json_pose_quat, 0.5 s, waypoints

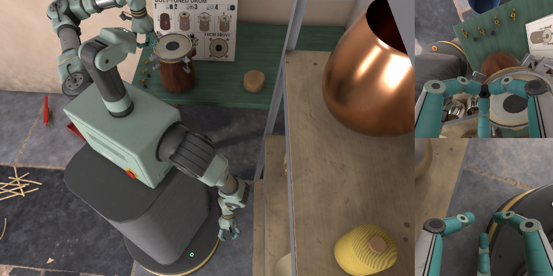R 88 -314 333, -34 -25 -91, -28 95 -15, 36, tips 0 -26 146, 22 13 147, -22 13 147. L 427 315 1021, 0 1 -100, 79 62 1, 13, tips 0 17 131, 12 -6 132, -12 -6 132. Base. Camera -224 -478 1839, 42 33 -85, 56 -83 -4
{"right": {"position": [0.088, -0.314, 0.333], "rotation": [0.187, 0.125, -0.969, 0.103], "gripper": 0.036, "thumb": [0.000, -0.026, 0.146], "index": [0.022, 0.013, 0.147], "middle": [-0.022, 0.013, 0.147]}, "left": {"position": [0.427, 0.315, 1.021], "rotation": [0.001, 0.439, 0.899, 0.004], "gripper": 0.013, "thumb": [0.000, 0.017, 0.131], "index": [0.012, -0.006, 0.132], "middle": [-0.012, -0.006, 0.132]}, "base": [0.000, 0.000, 0.000]}

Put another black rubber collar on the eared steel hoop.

{"right": {"thumb": [0.000, -0.026, 0.147], "index": [0.023, 0.013, 0.147]}, "left": {"position": [0.409, 0.288, 1.010], "rotation": [0.001, 0.409, 0.912, -0.001], "gripper": 0.000, "thumb": [0.000, 0.014, 0.130], "index": [0.007, -0.004, 0.129], "middle": [-0.006, -0.004, 0.128]}}
